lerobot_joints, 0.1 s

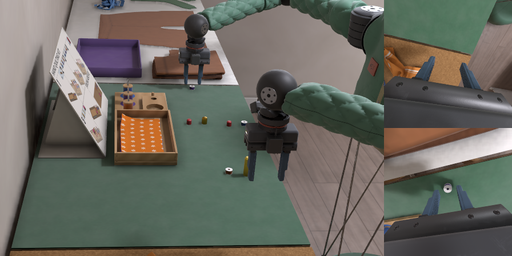R joints 88 85 -97 118 85 -82 -49, 595 -534 34, 0 0 -100, -99 12 0, 39. L joints 99 73 -92 117 -85 94 -52, 649 428 182, 0 0 -100, -99 11 0, 59. Torso joints 571. Camera 1134 1622 891, -22 -88 -43, -97 22 6
{"right_j1.pos": 88.3, "right_j2.pos": 84.8, "right_j3.pos": -96.8, "right_j4.pos": 118.3, "right_j5.pos": 85.4, "right_j6.pos": -82.1, "right_j7.pos": -49.4, "right_grip.pos": 36, "left_j1.pos": 99.0, "left_j2.pos": 73.2, "left_j3.pos": -91.8, "left_j4.pos": 117.3, "left_j5.pos": -84.8, "left_j6.pos": 94.4, "left_j7.pos": -52.2, "left_grip.pos": 54, "t1.pos": 570.8}

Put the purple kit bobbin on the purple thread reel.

{"right_j1.pos": 87.8, "right_j2.pos": 84.7, "right_j3.pos": -97.0, "right_j4.pos": 118.2, "right_j5.pos": 85.0, "right_j6.pos": -81.6, "right_j7.pos": -49.3, "right_grip.pos": 36, "left_j1.pos": 99.0, "left_j2.pos": 73.2, "left_j3.pos": -91.8, "left_j4.pos": 117.3, "left_j5.pos": -84.8, "left_j6.pos": 94.4, "left_j7.pos": -52.2, "left_grip.pos": 54, "t1.pos": 570.8}
